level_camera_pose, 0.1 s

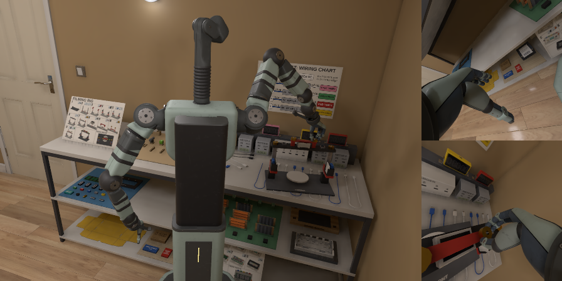R 549 583 1390, -1 100 1, 90 1 44, 21, tips 11 22 104, 20 56 105, 5 56 104, -8 34 54. L -332 1092 1230, 2 100 1, 3 1 -100, 81, tips 13 10 103, 18 -89 104, 3 -90 105, -11 -90 102. Base. Camera 1620, 1 40 92, 100 -3 0
R637646598499600501590501544021t500500500i500500500m500500500r500500500 L417773558502600501503501400081t500500500i500500500m500500500r500500500 B500500500

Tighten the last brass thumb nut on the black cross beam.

R637646598499600500600501500006t503517495i499491497m499494498r500500498
